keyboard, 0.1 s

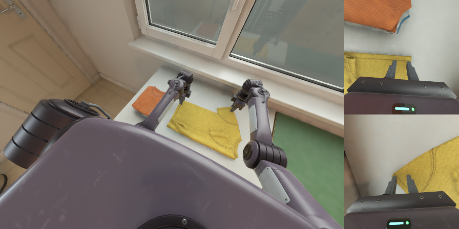R 397 649 388, 0 100 0, -44 0 -90, 27. L 68 650 448, 0 100 0, 44 0 90, 27. Base. Camera 682, 0 88 47, 100 0 0

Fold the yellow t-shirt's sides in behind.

R> f3 L> f2
